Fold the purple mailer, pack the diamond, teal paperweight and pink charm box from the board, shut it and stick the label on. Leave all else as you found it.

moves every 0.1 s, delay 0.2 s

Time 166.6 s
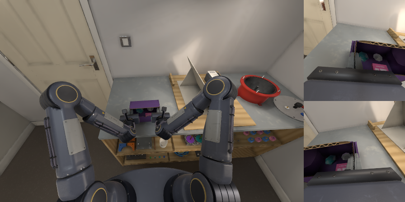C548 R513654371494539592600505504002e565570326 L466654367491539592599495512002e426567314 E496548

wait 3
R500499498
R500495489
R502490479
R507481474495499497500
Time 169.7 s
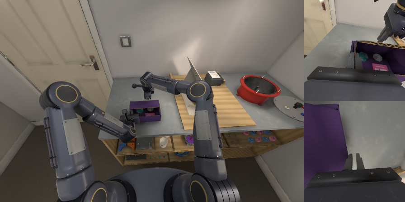C548 R493658400499596527495473596011e552582333 L467654366491540591599495512002e427567313 E496548

R500511503
hold
hold
hold
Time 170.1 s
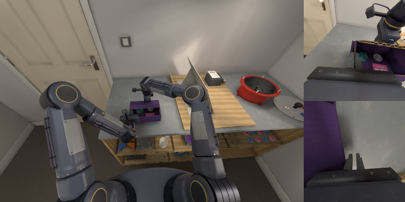C548 R492667403498596528492472596011e550588336 L467654366491539592599495512002e426567313 E496548

R501500499500500500500 L500499500500500500510
L500498500500500500509
hold
R500499499
hold
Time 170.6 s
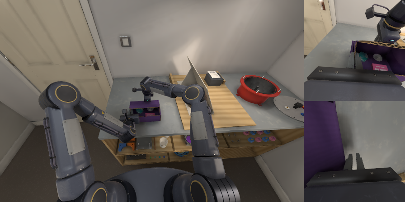C548 R492667403498596527493473596011e550588336 L466654367491540591599495512007e426567313 E496548

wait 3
L501497493
L502493483
L502487474499500500500
L500481468497500500500
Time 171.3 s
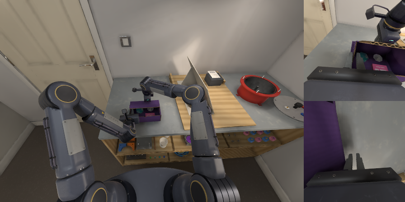C548 R492667403498596527492473596011e550588336 L466654366491540591599495512011e426567313 E496548

L497474466492502502500
L494467466485503503500
L498464473481503503500
L511465484480502501500
